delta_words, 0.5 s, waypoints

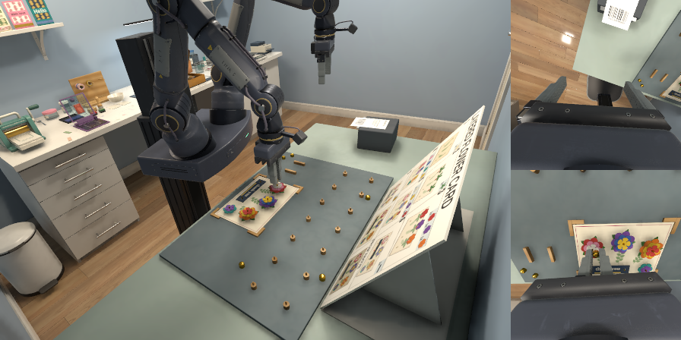R -1 458 677, 0 100 0, -55 0 -83, 12. L 211 294 1045, 0 100 0, -36 0 -93, 110. Base. Camera 522, -7 53 84, 99 13 0

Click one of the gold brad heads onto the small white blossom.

R down 8 away 8 tipaway 0 close 4 L right 0 tipaway 0 B500500500
